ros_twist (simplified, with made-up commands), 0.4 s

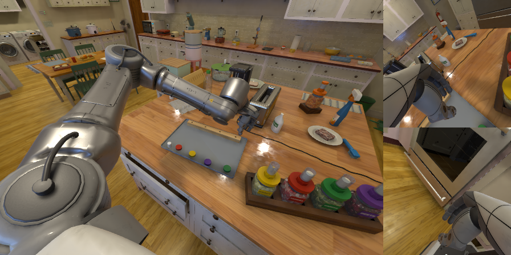R -19 -318 472, 0 1 -100, -93 -37 0, 30, tips 15 28 134, 25 74 135, 6 74 135, -11 74 131. L 650 140 1181, 0 0 -100, -96 26 0, 31, tips 15 -27 135, 26 -74 135, 7 -75 135, -11 -43 71. Base. Head 35 40. Camera 126 49 1603, 62 44 -65, 57 -82 0

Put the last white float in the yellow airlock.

right_twist: {linear: {x: 0.000, y: 0.002, z: 0.002}, angular: {x: 0.00, y: 0.00, z: 0.00}}
right_gripper: {position: 0.030}
right_thumb: {thumb_x: 0.000, thumb_y: 0.000, thumb_z: 0.000}
right_index: {index_x: 0.000, index_y: 0.000, index_z: 0.000}
right_middle: {middle_x: 0.000, middle_y: 0.000, middle_z: 0.000}
right_ring: {ring_x: 0.000, ring_y: 0.000, ring_z: 0.000}
left_twist: {linear: {x: -0.001, y: 0.004, z: 0.000}, angular: {x: -0.01, y: 0.00, z: 0.00}}
left_gripper: {position: 0.031}
left_thumb: {thumb_x: 0.000, thumb_y: 0.000, thumb_z: 0.000}
left_index: {index_x: 0.000, index_y: 0.000, index_z: 0.000}
left_middle: {middle_x: 0.000, middle_y: 0.000, middle_z: 0.000}
left_ring: {ring_x: 0.000, ring_y: 0.000, ring_z: 0.000}
cmd_vel: {linear: {x: -0.003, y: 0.158}, angular: {z: 0.547}}
head: {pan: 0.00, tilt: 0.00}
